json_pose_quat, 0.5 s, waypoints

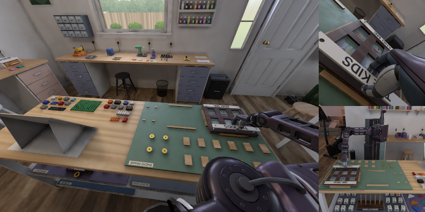R 135 -641 70, 0 0 -100, 71 -70 0, 24, tips 12 20 104, 19 56 106, 5 56 106, -8 35 48, -18 34 43. Base. Camera 114 -57 565, 59 -48 -65, -63 -77 0
{"arm": {"position": [0.135, -0.641, 0.070], "rotation": [0.002, 0.923, 0.385, 0.001], "gripper": 0.024, "thumb": [0.012, 0.020, 0.104], "index": [0.019, 0.056, 0.106], "middle": [0.005, 0.056, 0.106], "ring": [-0.008, 0.035, 0.048], "little": [-0.018, 0.034, 0.043]}, "base": [0.000, 0.000, 0.000]}

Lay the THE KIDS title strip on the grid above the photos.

{"arm": {"position": [0.135, -0.641, 0.058], "rotation": [0.004, 0.923, 0.385, -0.002], "gripper": 0.009, "thumb": [0.013, 0.031, 0.102], "index": [0.019, 0.050, 0.104], "middle": [0.005, 0.051, 0.104], "ring": [-0.008, 0.036, 0.047], "little": [-0.018, 0.035, 0.043]}}
